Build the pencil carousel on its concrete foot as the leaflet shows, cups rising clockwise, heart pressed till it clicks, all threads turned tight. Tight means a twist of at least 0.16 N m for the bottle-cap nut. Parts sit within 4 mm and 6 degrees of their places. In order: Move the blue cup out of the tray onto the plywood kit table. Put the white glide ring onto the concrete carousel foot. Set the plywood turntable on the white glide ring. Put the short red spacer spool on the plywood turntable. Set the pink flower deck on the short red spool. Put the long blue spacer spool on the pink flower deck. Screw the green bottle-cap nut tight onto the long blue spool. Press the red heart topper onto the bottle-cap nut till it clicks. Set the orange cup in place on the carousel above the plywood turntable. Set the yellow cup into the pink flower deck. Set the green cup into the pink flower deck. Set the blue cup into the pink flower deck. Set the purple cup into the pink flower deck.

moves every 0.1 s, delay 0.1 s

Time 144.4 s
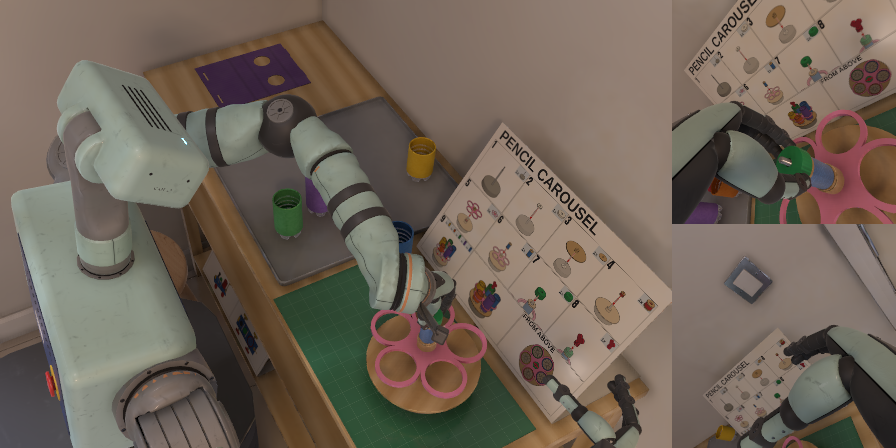C549 R574689352478506597591537518081t513490603i518589604m503590605e502712278 L540736407500600500431500428025t514479604i518442605m504442605e484680454

L499498502500553500500t500482495i499514496m500506498
L499498501499553500500t499480494
L499498501499553500500i499514496
L499498501500553500500
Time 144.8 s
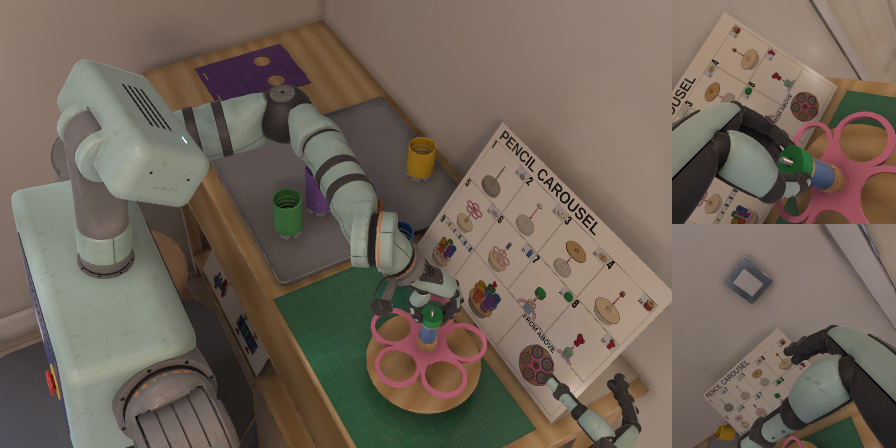C549 R574689352478507597591537518081t513490603i518589604m503590605e502712278 L540736407499600500400499499024t515480604i518443605m503443605e481693474

L499498502500553499500
L499498502499552500500
L499498502499553500500
L499499501499553500500t498482495m501505499
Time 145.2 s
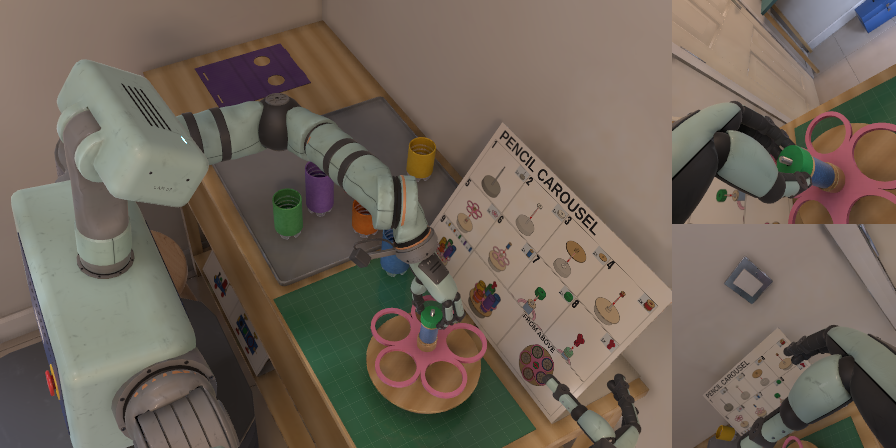C549 R574689352478507597591537518081t513490603i518589604m503590605e502712278 L540736407499600501437499578024t515479604i518442605m503443605e479706479

L500498501499553501500
L500498501500553501500
L499499501500549500500t498484495i500513496
L499499501499531500500t497485496i500513497m500505499
